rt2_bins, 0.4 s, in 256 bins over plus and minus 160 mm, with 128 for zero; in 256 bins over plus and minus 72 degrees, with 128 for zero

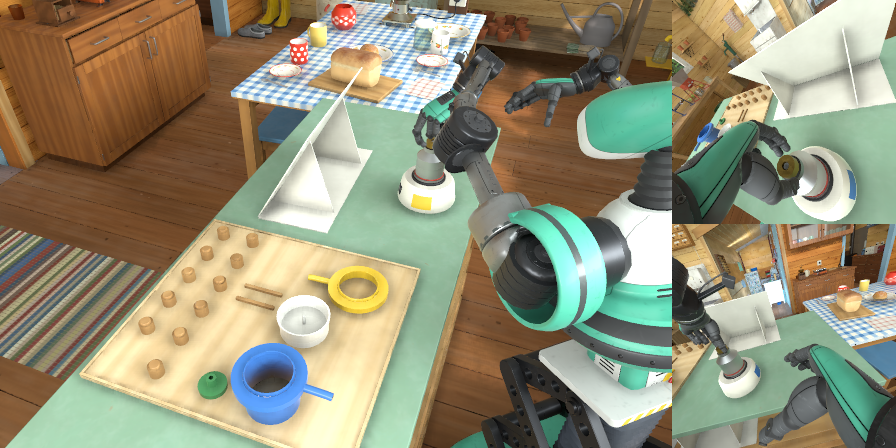R 636 -200 201, -28 71 -65, 92 39 4, 96, tips 15 -12 123, 21 106 124, 4 106 125, -13 107 122, -28 104 102. L 637 81 182, 1 0 -100, -9 -100 0, 39, tips 16 -19 125, 23 -74 126, 7 -74 125, -10 -40 66, -22 -39 59. Base. Camera -385 715 858, 73 -27 -63, -35 -94 0

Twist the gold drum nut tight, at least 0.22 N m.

0 128 128 128 128 128 128 0 128 128 128 128 128 128 128 128 128 128 128 128 128 128 128 128 128 129 128 128 134 151 128 128 128 128 128 128 128 128 128 128 128 128 128 128 128 128 128 128
